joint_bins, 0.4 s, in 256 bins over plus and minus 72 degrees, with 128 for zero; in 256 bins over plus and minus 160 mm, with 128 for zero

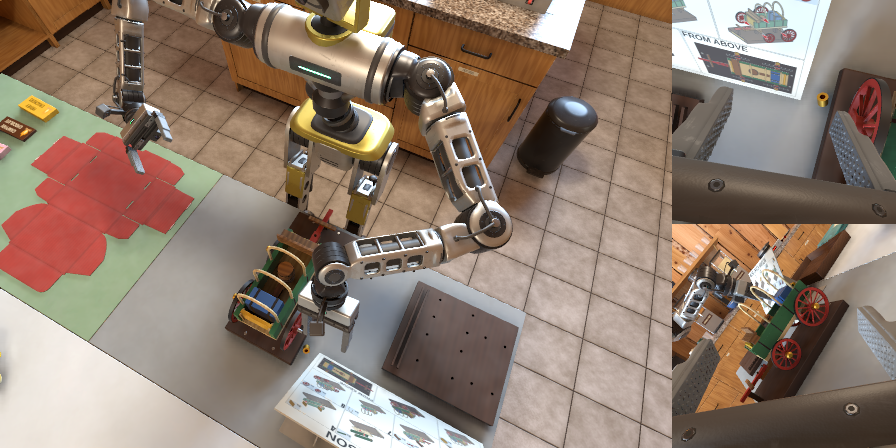R joints 43 98 -96 102 29 66 -114, 328 -347 216, 57 82 -1, 66 -47 -59, 110. L joints 66 46 -74 101 -130 84 52, 524 233 158, 39 15 -91, 1 -99 -16, 78. Torso joints 449. Base. Camera 668 307 953, -44 -19 -88, -44 90 2

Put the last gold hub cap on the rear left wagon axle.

128 128 128 128 128 128 128 255 132 114 134 107 145 149 162 180 128 128 128 128
